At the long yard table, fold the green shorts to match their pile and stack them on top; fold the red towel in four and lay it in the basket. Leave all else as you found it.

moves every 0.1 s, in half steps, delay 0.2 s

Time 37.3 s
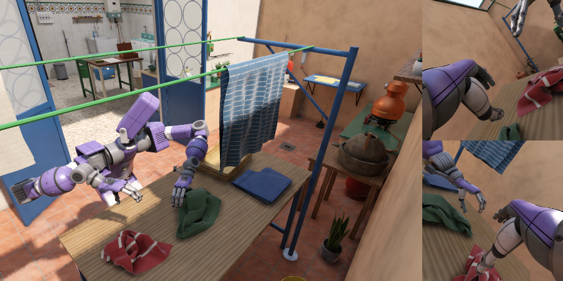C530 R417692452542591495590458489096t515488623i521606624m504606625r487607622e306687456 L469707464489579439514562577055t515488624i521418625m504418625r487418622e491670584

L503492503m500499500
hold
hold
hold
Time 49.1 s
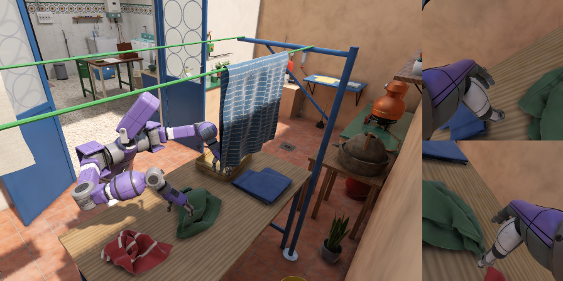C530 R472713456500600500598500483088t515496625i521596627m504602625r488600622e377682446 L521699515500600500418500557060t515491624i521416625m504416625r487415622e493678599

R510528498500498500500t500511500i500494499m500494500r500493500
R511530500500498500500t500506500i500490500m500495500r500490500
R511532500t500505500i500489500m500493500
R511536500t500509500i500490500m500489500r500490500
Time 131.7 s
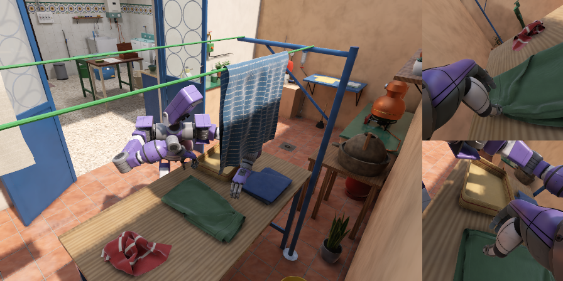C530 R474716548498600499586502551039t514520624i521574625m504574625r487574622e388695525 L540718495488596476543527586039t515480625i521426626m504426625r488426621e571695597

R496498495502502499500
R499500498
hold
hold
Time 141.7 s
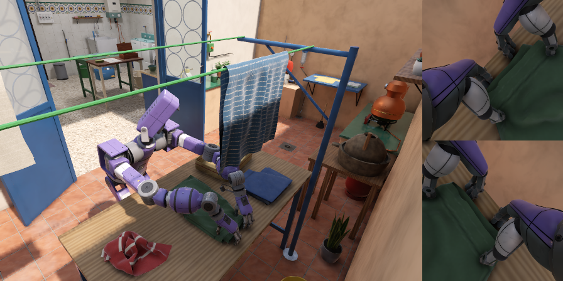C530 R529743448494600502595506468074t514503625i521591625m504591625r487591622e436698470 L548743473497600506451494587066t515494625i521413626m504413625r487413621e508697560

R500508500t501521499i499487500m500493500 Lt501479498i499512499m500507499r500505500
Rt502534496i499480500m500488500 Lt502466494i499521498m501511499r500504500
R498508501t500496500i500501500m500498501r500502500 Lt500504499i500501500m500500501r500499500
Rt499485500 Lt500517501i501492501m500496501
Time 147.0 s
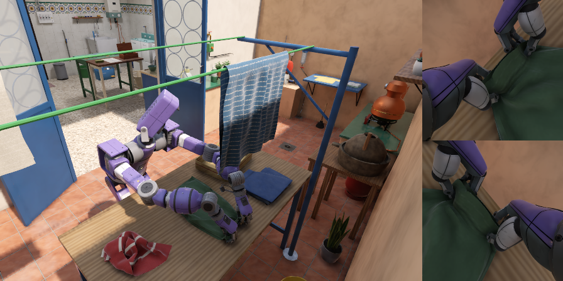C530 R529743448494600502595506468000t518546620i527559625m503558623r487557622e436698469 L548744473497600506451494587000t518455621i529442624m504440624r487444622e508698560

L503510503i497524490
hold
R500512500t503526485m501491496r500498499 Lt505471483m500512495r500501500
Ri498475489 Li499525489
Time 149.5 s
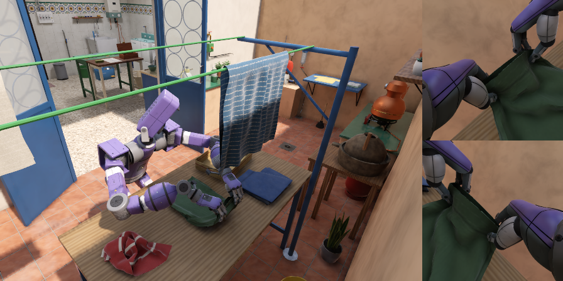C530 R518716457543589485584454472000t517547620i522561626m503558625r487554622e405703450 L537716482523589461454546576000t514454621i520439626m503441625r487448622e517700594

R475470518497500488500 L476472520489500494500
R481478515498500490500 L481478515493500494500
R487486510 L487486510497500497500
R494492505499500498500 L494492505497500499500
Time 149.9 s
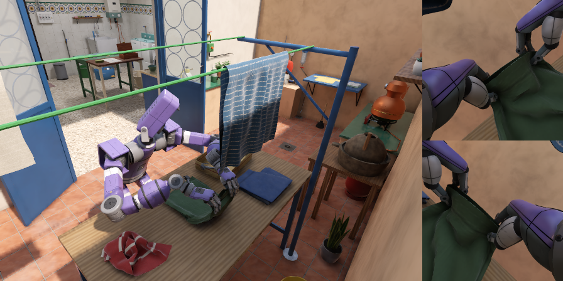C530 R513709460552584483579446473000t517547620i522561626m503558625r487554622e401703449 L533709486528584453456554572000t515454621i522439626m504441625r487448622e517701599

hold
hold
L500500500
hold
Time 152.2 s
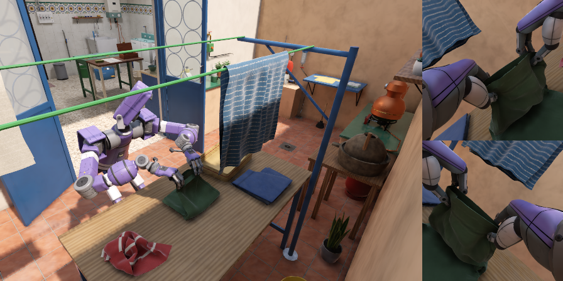C530 R468707496554582482578443473000t517547620i522562626m503558625r487554622e356704483 L488707521529583452457556570000t515454621i523439626m504441625r487448622e474701635

hold
hold
hold
hold
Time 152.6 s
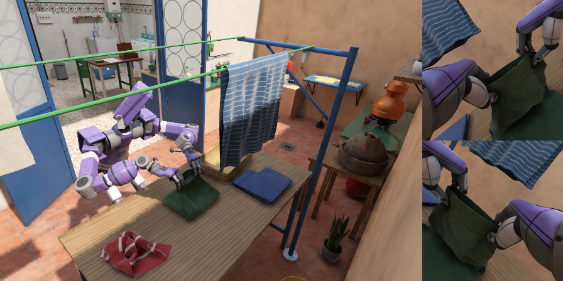C530 R468707496554582482578443473000t517547620i522562626m503558625r487554622e356704483 L488707521529582452457557570000t515454621i523439626m504441625r487448622e474701634

hold
hold
hold
hold
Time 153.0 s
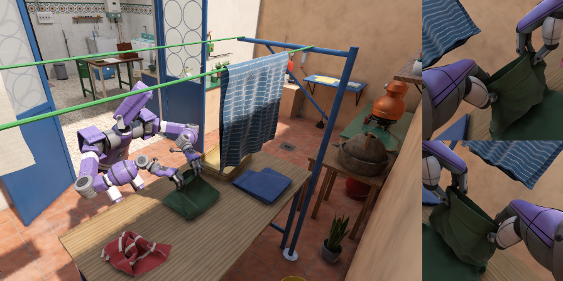C530 R468707496554582482578443473000t517547620i522562626m503558625r487554622e356704483 L487707522529582452457557570000t515454621i523439626m504441625r487448622e474701634

hold
R497500503 L497500503
R492502506501500502500 L492502506
R485504511 L485504511503500501500
R480508518502500504500 L479508516503500503500
R475512522502500504500 L474510521503500503500
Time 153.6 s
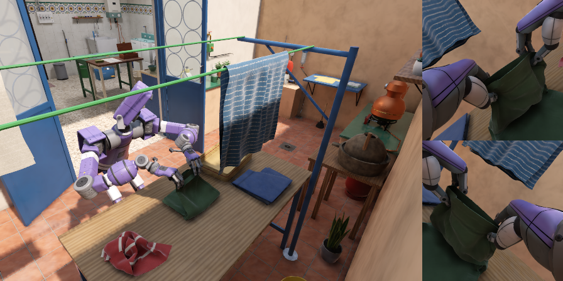C530 R467707497553583482578444473000t517547620i522561626m503558625r487554622e356704483 L486708522529583452457556571000t515454621i523439626m504441625r487448622e474701635

R473514523502500505500 L471514524503500503500
R473516523502500505500 L470516525505500502500
R473518523501500506500 L471518522505500502500
R473520523 L471520522503500503500
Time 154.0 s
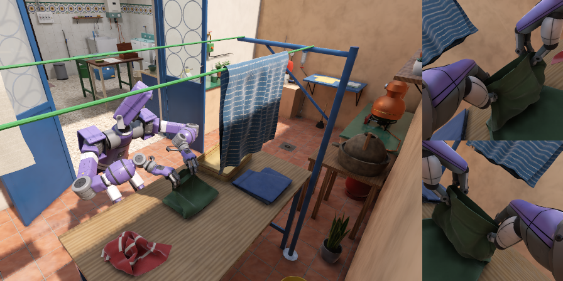C530 R462710502551585483580447473000t517547620i522561626m503558625r487554622e354705483 L481710527528584454456554572000t515454621i523440626m504441625r487448622e474702638

R473522523502500504500 L472524521503500503500
R474524521502500504500e486504498 L472524521503500503500
R476526520502500504500 L474524521503502503500e498502519
R478528519502500504500 L476528520503502503500e497502517
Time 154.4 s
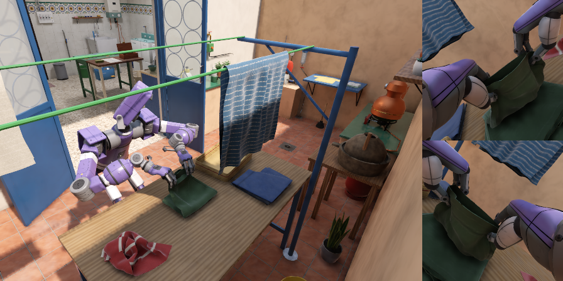C530 R456715507548586483582449472000t517547620i522561626m503558625r487554622e351707482 L474715532527586457455551573000t515454621i523440626m504441625r487448622e473704641

R478530519502500504500 L478530519
R479532516 L479532516503500501500
R482532515501500502500 L481532515503500501500
R482534515 L481536515503500501500
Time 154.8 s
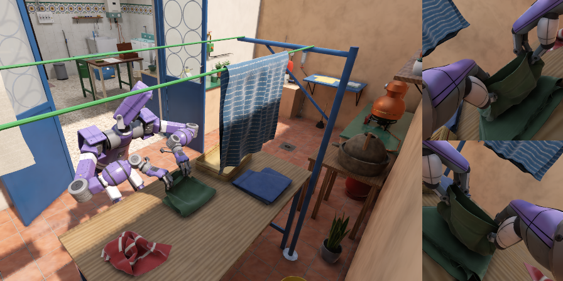C530 R450722511546587484583451472000t517547620i522561626m503558625r487554622e348709482 L469722536525587458455549575000t515454621i523440626m504441625r487448622e472706645

R484534514501498502500 L484536514503500501500
R487538510502500504500 L485536511
R491538509502500504500 L486536508503500503500
R493536508 L490534507
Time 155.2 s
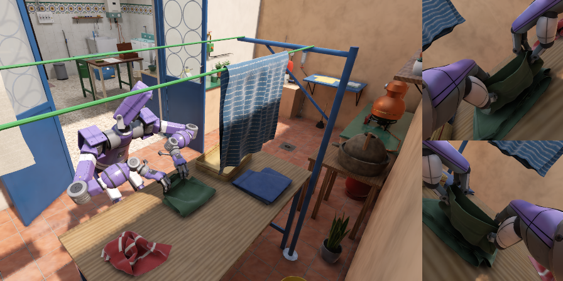C530 R447728514545588485583453472000t517547620i522561626m503558625r487554622e345713483 L465729539525588460455547576000t515454621i523440626m504441625r487448622e471709647

R494530505501500502500 L494532505
R496520502 L495522504e497504503
R498514501e497500499 L496514502
hold
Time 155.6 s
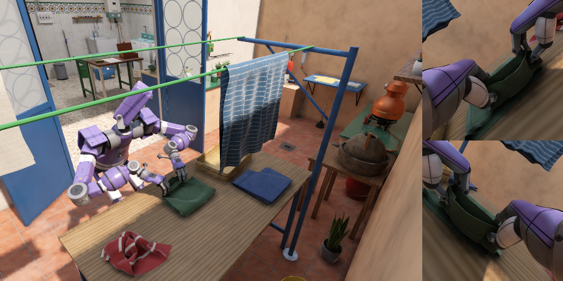C530 R445735515543589485584454471000t517547620i522561626m503558625r487554622e344716484 L464736541524589461454546576000t515454621i523440626m504441625r487448622e470712648

R500502500 L500502500
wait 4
L502500499
hold
hold
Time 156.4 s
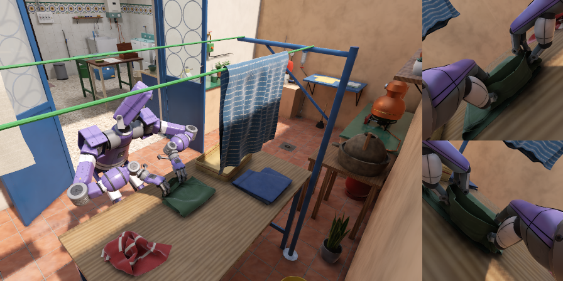C530 R445737515543589485584454471000t517547620i522561626m503558625r487554622e343717484 L463737541524589461454546576000t515454621i523440626m504441625r487448622e470713648

hold
Rt502524486i498475489m501491495r500500499 Lt505474485i497525489m501511495r500499500
Rt500508496i499487494m501498498r500506500 L500502500t502491495i498512494m501504497r500493500
Rt498487503i500501498m501507500r500508499 Lt500512502i498498498m500495499r500488500
Rt498479504i500506499m501509501r500512499 Lt500519503i499493499m500492500r501492499
Rt497477504m501509501r500511499 Lt500521503i499492500m500492500r500491500
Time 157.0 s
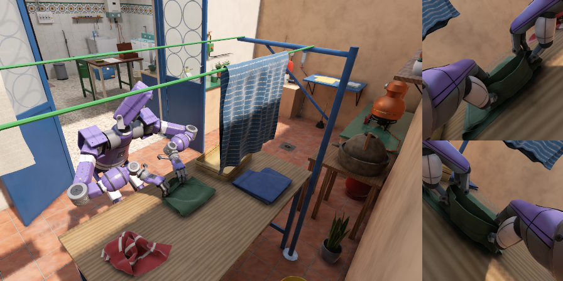C530 R445737515543589485584454471000t517547620i521562626m503559624r487557622e343717484 L463737541524589461454546576000t515455621i522439626m504440625r487444622e470713648

Rt499483502m500505501r500507500 Lt500515502r500494500
Rt500495500r500502500 Lt500505500i500498500m500499500
Rt500501500m499500500 Lt500499500
Rt500504500m500499500 Lt500497500i500501500
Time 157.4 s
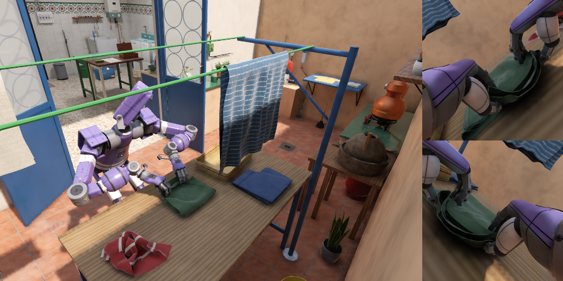C530 R445737515543589485584454471030t515523625i521567625m504568625r487569621e343717484 L463737541524589461454546576030t515476624i521432625m504432625r487433622e470713648

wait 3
R495500502501500502500 L495498504503500501500
R490500507501500506500t500499500m500501500 L491498509503500503500i500499500r500499500
R481498515501500508500 L481498515507500506500
R475494522503500512500t500497500i500502500m500503500r500503500 L474494521511500506500t500503500i500497500m500497500r500497500
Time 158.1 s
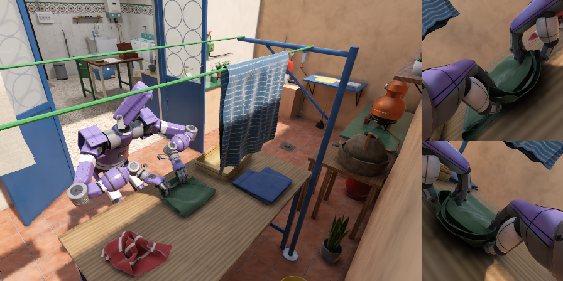C530 R445737515543589486584455471026t515526625i521568625m504567625r487568621e343717484 L463737541523589462454545577027t515474624i521433625m504432625r487432622e470712648

R478478519503500512500i500503500 L477476517511500506500
R486462513505500511500 L485460511510500507500t500503500
R494452505504500509500t500497500i500504500m500503500r500503500 L494450505509500505500t500503500i500497500m500497500r500497500
R502448499501500508500t500498500i500502500e523460492 L503448501509498505500
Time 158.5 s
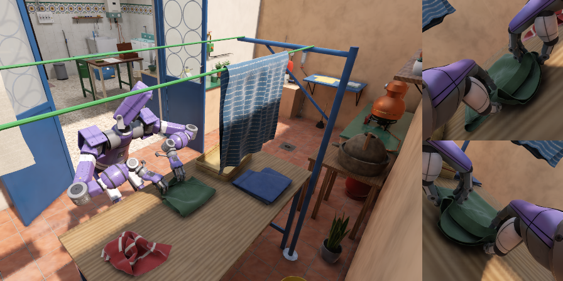C530 R440735519536592487588462470031t515524625i521569625m504570625r487570621e345714483 L459735545520592467452538579031t515476624i521430625m504430625r487430622e471710648

R511452491501502508500t500496500i500504500m500504500r500504500 L517452494507498506500t500504500i500496500m500496500r500496500
R520456482504504509500t500498500i500501500m500502500r500502500 L531458490507496506500t500502500i500498500m500498500r500498500e508464488
R524462476504504509500t500496500i500504500m500504500r500504500 L539464489506496504500t500504500i500497500m500497500r500497500
R527468472503504507500t500498500i500502500m500502500r500501500 L544468486508496503500
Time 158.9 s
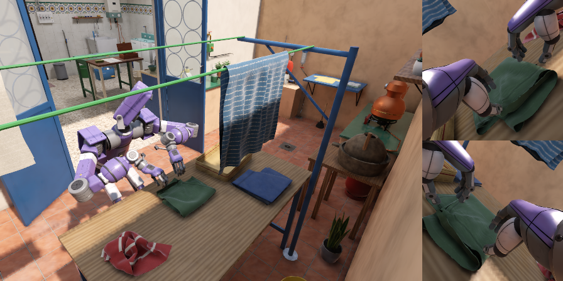C530 R440725519530595489590468469036t515521625i521573625m504573626r487573621e350707482 L459724545516595473450531581037t515479624i521427625m504427625r487426622e473704644

R531474471503504507500t500496500i500504500m500504500r500504500 L548474485509496505500t500504500i500496500m500496500r500496500
R532480470503506507500t500498500i500502500m500502500r500501500 L550478484507494506500t500502500i500498500m500498500r500498500
R533486467501506508500t500496500i500504500m500504500r500504500 L552486483507494506500t500503500i500496500m500496500r500496500
R535492466502506510500t500498500i500502500m500501500r500502500 L551492481509494505500i500498500m500498500r500498500
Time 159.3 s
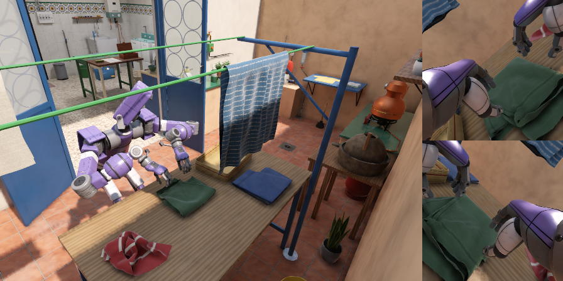C530 R446718514523597491590475465043t515518625i521576625m504576626r487576621e355702482 L468718543514597479447525581044t515483624i521424625m504424625r487423622e474698641

R536498464505508511500t501496500i500503500m500503500r500504500 L552496479509492505500t500503500i500497500m500497500r500497500
R541500464505508511500t501498500r500502500 L553500476510492507500
R541502464505508511500t500497500i500503500m500503500r500503500e534484511 L553504476510492508500t500503500i500497500m500498500r500497500
R541502464505508511500t500498500e534482513 L551504477510490507500m500498500
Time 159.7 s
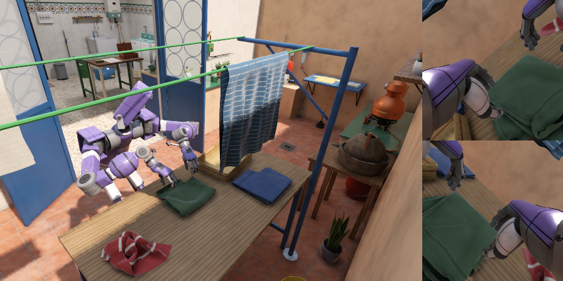C530 R453716506516599493590483460050t515514625i521579625m504579626r487580621e361699484 L479715539510598486442517579050t515486624i521420625m504420625r487420622e475696636

R543504463505510511500t500497500i500502500m500502500r500502500e538486516 L550504475510490507500t501503500i500498500m500498500r500498500
R543506465505510511500i500502500m500502500r500502500e541486519 L550506475510492507500i500498500m500498500r500498500
R539508469504508509500t500498500 L545508478507492506500m500498500
R531506473503506507500m500502500 L537506481506492504500t500501500e497488469
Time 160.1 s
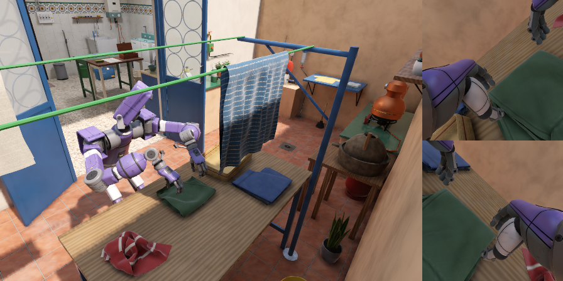C530 R462716499506600496589493454056t515511625i521582625m504582626r487583621e370696487 L490716534505600494436507576056t515488624i521418625m504418625r487417622e475694627

R522506481502506505500i500501500 L526506486504494505500t500501500i500499500
R514504487 L516504491
hold
R502502499500500500500 L502500499
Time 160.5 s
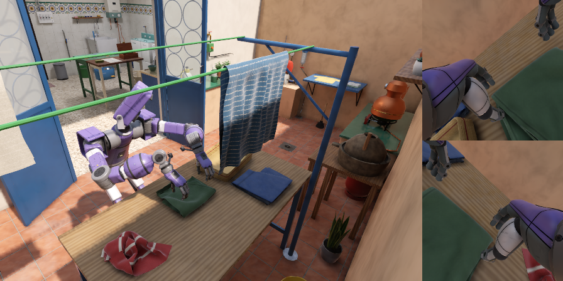C530 R469718493499600500586500449059t515510625i521584625m504584626r487584621e377693491 L498718530500600500432500573059t515490624i521416625m504416625r487416622e474693619

L500500500502500499500
R500500500
hold
hold
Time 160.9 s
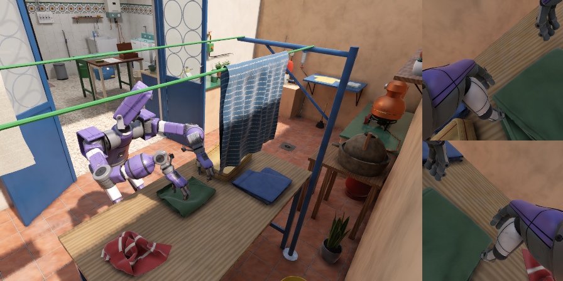C530 R469718492499600500586500449060t515510625i521584625m504585626r487584621e378693491 L499718530500600500432500573059t515490624i521416625m504416625r487416622e474692619

hold
R504502498 L503502497
R506506495503502501500m500499500 L507504492501498502500
R513512490504502505500 L512512488504498505500
R518516485505502506500t500501500i500499500 L518516481505500506500i500501500
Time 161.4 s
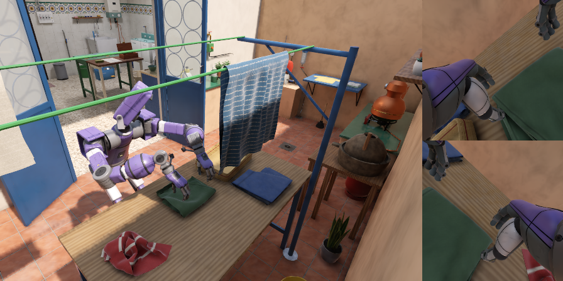C530 R470718492499600500586500449060t515510625i521584625m504585626r487584621e378693492 L499718529500600501431499573060t515490624i521416625m504416625r487416622e474692618

R522522481504504509500 L522522477507500506500
R523526478504504509500t500500499r501499500 L524526476507498506500t500499500r500501500
R522530481505504506500t500501500m500499500 L522532477507498506500m500501500
R521534484505504506500r500499500 L519534478507498506500m501500500
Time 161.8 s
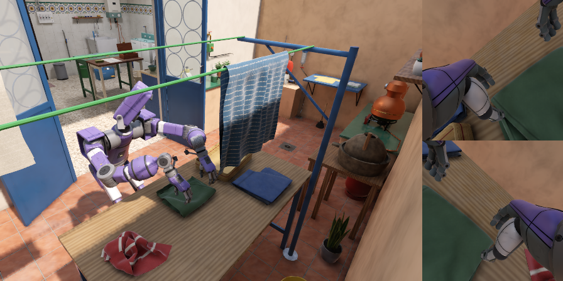C530 R473722489494600504584507447058t515510625i521584625m504584626r487584621e384693496 L503722525495600505431493572059t515490624i521416625m504416625r487416622e472692610

R516538486502504505500i500499500 L516538482504498505500t500495500i500503500m500501500
R511540491502502504500 L512540488502500504500t500499500i500501500m500501500
R506542495 L506542495
R504542498 L501542497
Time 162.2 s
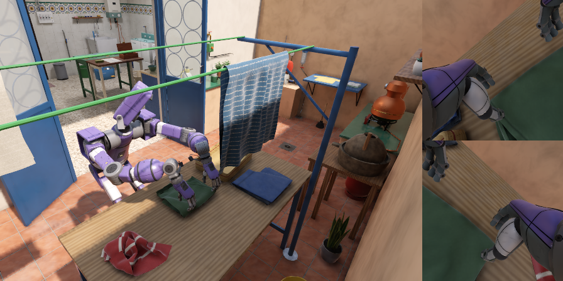C530 R477730486489599507582513445057t515511625i521583625m504583626r487583621e389695500 L507730521490599509431487571056t515488624i521418625m504417625r487417622e470694603

R500540500 L500540500
R500532500 L500534500
R500524500 L500524500
R500514500 L500514500e501498502
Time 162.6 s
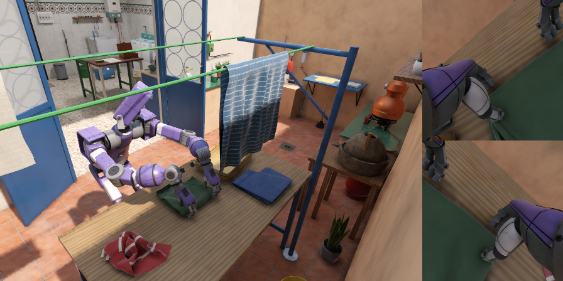C530 R478738485489599508582514445057t515511625i521583625m504583626r487583621e389698500 L507738521490599509431486571056t515488624i521418625m504417625r487417622e469698603

R500508500 Le501496502
hold
hold
hold
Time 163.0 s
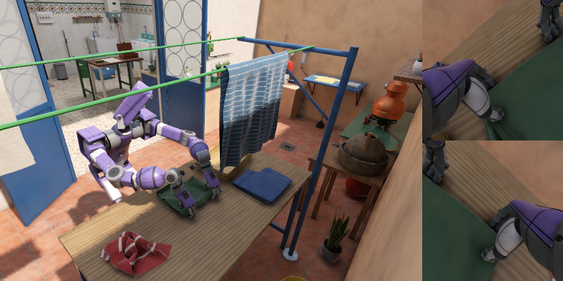C530 R478741485489599508582514445057t515511625i521583625m504583626r487583621e388700500 L507741521490599509431487571056t515488624i521418625m504417625r487417622e469699604

L500500500
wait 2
R500502500 L500502500
R498504501 L500506500
R498506501 L500508500
R500508500 L498508501
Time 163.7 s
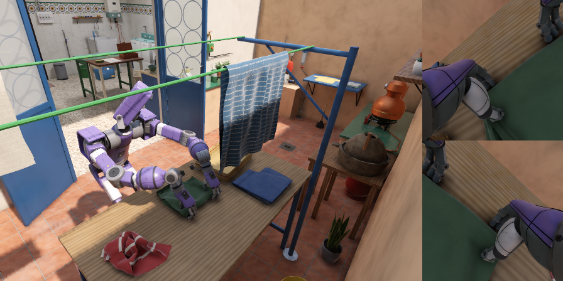C530 R478742485489599508582514445057t515511625i521583625m504583626r487583621e388700500 L507742521490599509431487571056t515488624i521418625m504417625r487417622e469699604

R500508500 L498506501
R500508500t500501500i500499500m500499500r500499500 L500506500t500499500i500501500m500501500r500501500
Rt500502500r500494500 L500508500t500498500r500506500
Rt501511499i500494500m500497499 Lt500490499i500506500m500503500
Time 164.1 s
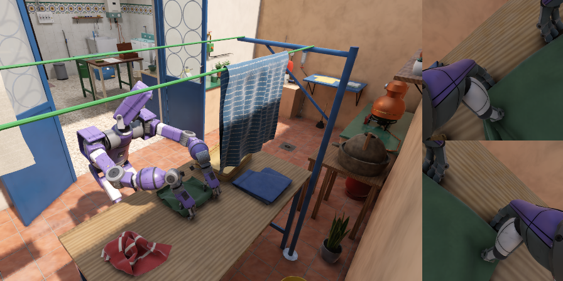C530 R478743485489599508582513445057t515511625i521582625m504583625r487583621e388701500 L507743521490599509431487571056t515488624i521418625m504417625r487417622e469700604

Rt501523497i500487499m500493499r500495500 Lt501479497i500512499m500506499r500505500
Rt502531493i499482497m500490498r500497500 Lt502473495i499516498m500508499r500503500
R500506500t500497500i500502500m500499500r500499500 Lt500505500i500498500m500501500r500498500
Rt499486502i500509501m500503501r500503500 L500506500t499515502i500491501m500498501
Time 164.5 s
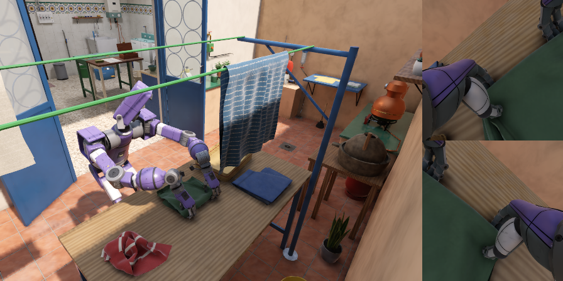C530 R477743485489599508582514445039t515522624i521574625m504578625r487577621e388701500 L507743521490599509431487571038t515477623i521426625m504422624r487423622e469700604

R499506498t499478503i501513502 Lt499520502i501489501
Rt499483501i500506500 Lt500515501i500491501m500497501
Rt500488500i500504500 Lt500510500
Rt500497500i500501500m500499500r500499500 Lt500503501i500497501m500500501r500501500
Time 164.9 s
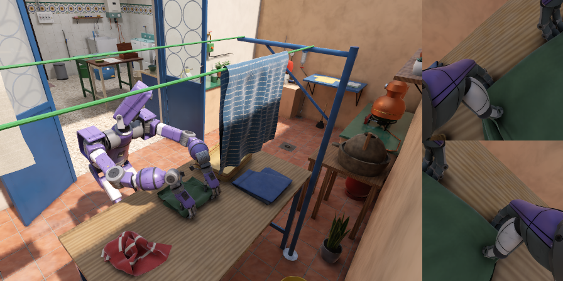C530 R477743485489599508582513445048t515515624i521578625m504579625r487579621e388701500 L507743521490599509431487571048t515486624i521423625m504422625r487420622e469700604

Rt501507500i500498500r500494500 L502510499t500494500i500501500m500501500r500506500
Rt501522498i500491499m500495499 Lt501479498i500509499m500505499
Rt503536492i499483497m500492498 Lt502465492i500516497m500508498
Rt503540487i499479495m500489497r500497500 Lt503460488i500522495m500511497r500503500
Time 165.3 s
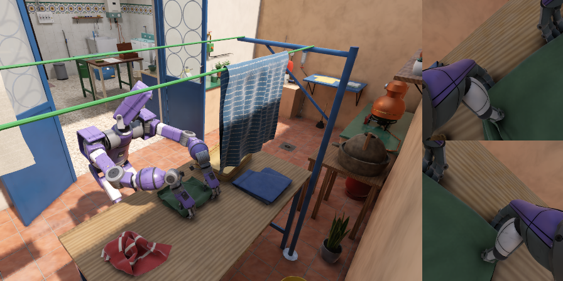C530 R477743485489599507583513445051t515512624i521578625m504578625r487576621e388701500 L507743521491599508431487571051t515489625i521423625m504422625r487424622e469700604

R502508499t500493501i500506501m500502501r500502500 Lt500507501i500494501m500498501r500497500
Rt498477505i501513503 Lt499522505i500487503
Rt498469506i501515503m500507502 Lt499530506i500485502m500493502
Rt498476503i501509501m500503501 Lt499524502i500489501m500496501
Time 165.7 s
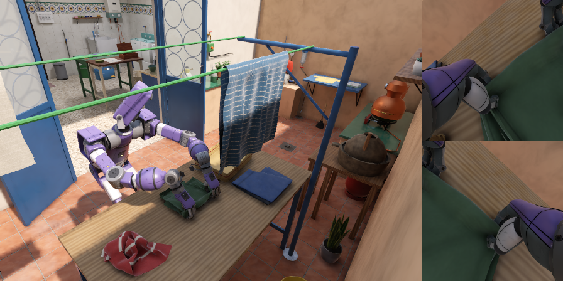C530 R478743485489599508582513445020t516536620i520569624m504572624r487574621e388701500 L507743521490599509431487571019t516464621i521432624m504429624r487425622e469700604

Rt499483500m500501500 Lt499516500i500491500m500499500
Rt499496500i500502500m500499500r500499500 Lt499504500i500495501m500501500r500502500
Rt500505500i499500500r500495500 Lt500491500i500501500r500506500
Rt501521498i500493499m500496499 Lt502473497i500510499m500505499
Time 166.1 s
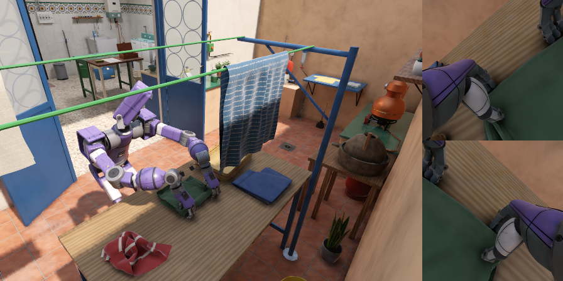C530 R477743486489599508583513445054t515508625i521576625m504577625r487576621e388701500 L507743521490599509431487571053t515492625i521424625m504424625r487423622e469700604

Rt503535493i500485497m500493498 Lt503460490i500518496m500509497
Rt504545485i500477494m500489497 Lt504457485i499523494m500511497r500502500
R499508498t500498501i500504501m500500501 Lt500508501i500494501m500498501r500498500
Rt499482505i500511503r500502500 L502506499t498524506i500487503
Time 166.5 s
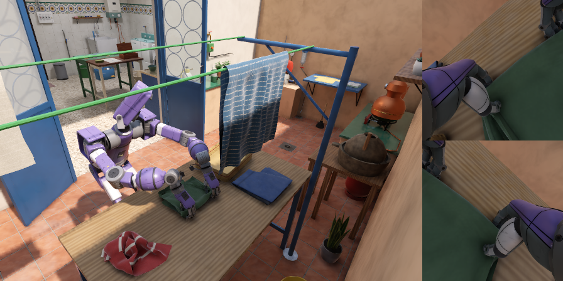C530 R477743486489599508582513445025t515529622i521566624m504571624r487571621e388701500 L507743521490599509431487571016t516465621i521436623m504431623r487429622e469700604

Rt498474506i500513503m500506502 Lt498529506i501486503m500493502
Rt499478503i500505501m500502500 Lt499523503i501490502m500497501
Rt499484501 Lt500516501i501492501
Rt499495501i500499500m500499500r500499500 L500510500t500504501i500496501m500501500r500502500
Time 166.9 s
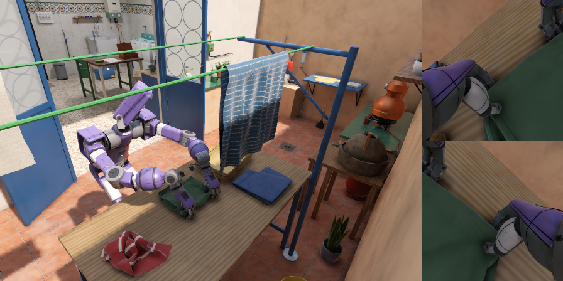C530 R477743485489599508583513445035t516523624i521573626m504573625r487573621e388701500 L507743521490599509431487571037t515480624i521428625m504427625r487427622e469700604

Rt500506500i500498500r500494500 Lt500494500i500499500m500501500r500505500
Rt501519497i500493498m500497499 Lt501479497i500507499m500503499
Rt502531492i500486496m500494498r500496500 Lt503466492i500515497m500507498
Rt503537488i499482495m500492497 Lt504457484i499522493m500511496r500502500
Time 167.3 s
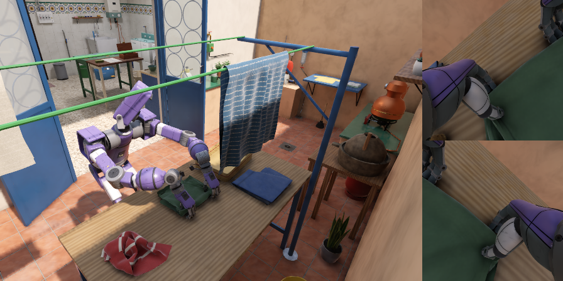C530 R477743485489599508582513445041t515516625i521573626m504573625r487570621e388701500 L507743521491599509431487571043t515486625i521428625m504427625r487430622e469700604

Rt502526491i499488497r500499500 Lt503469489i499516495m500509498r500503500
Rt500507498i500496500m500497500r500497500 Lt501488496i500507498r500506500
Rt500502500i500497500r500495500 Lt500498500i500503500m500501501
Rt500503500m500498501 Li500504500m500502501r500505500
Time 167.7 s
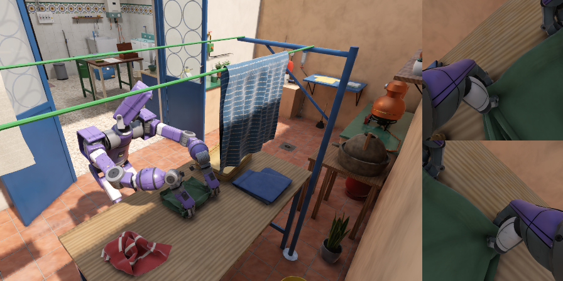C530 R477743486489599508582513445008t516541620i520561623m504566623r487567621e388702500 L507743521490599509431487571007t516460620i520440623m504436623r487433622e469700604

R499510498t501514495i500490497m500494499r500496500 Lt501491497i499508498m500504500r500504499
Rt501515494i500489497m500494499r500497500 Lt501489497i500509498m500505499r501504499
Rt503525487i499483494m501491497r500497500 L500510500t502477490i499516494m501508497
Rt503527486i499482493m501491497r500497500 Lt503474488i499518493m501509497r500503500
